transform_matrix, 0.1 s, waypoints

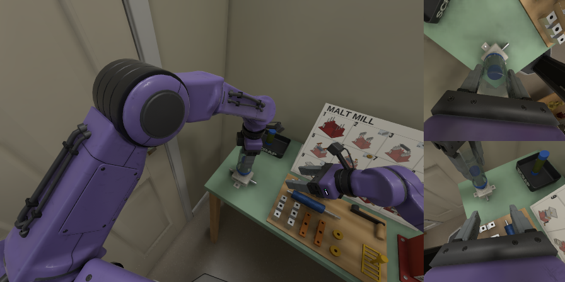R 486 -152 156, 38 60 -70, 84 -54 1, 66. L 537 13 133, -1 0 -100, -96 -28 1, 55. Base. Camera 127 22 623, 67 20 -72, 28 -96 0
right matrix: 0.375 0.844 0.385 0.486 0.596 -0.537 0.597 -0.152 0.711 0.006 -0.704 0.156; gripper: 0.066
left matrix: 0.282 -0.959 -0.006 0.537 -0.959 -0.282 0.003 0.013 -0.005 0.005 -1.000 0.133; gripper: 0.055
base: 0.000 0.000 0.000

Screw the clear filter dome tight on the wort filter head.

right matrix: 0.376 0.843 0.383 0.486 0.596 -0.537 0.597 -0.153 0.709 0.004 -0.705 0.155
left matrix: 0.282 -0.959 -0.003 0.537 -0.959 -0.282 0.002 0.014 -0.003 0.003 -1.000 0.109; gripper: 0.046
base: 0.000 0.000 -0.001
